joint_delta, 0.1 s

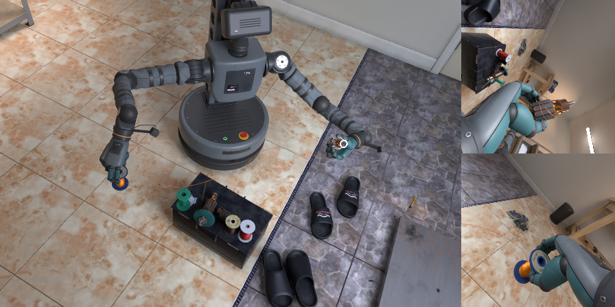R joints -39 93 57 88 67 -74 31, 436 -531 462, 2 -10 -99, 85 -53 7, 27, tips 16 24 123, 24 70 125, 6 64 125, -10 43 55, -22 42 50. L joints 43 42 -11 58 141 -85 80, 515 242 537, -2 -68 73, -48 65 59, 34, tips 12 -21 125, 23 -71 125, 6 -69 126, -10 -43 56, -22 -42 51. Torso joints 114. Camera 1254 -508 1595, -57 26 -78, 29 95 11

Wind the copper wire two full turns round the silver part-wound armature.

R500500500501500499500485t502525493i498485496m499488495r500500500l500500500 L501500500502500501499485t506464488i498517495m499516493r500501500l501501501
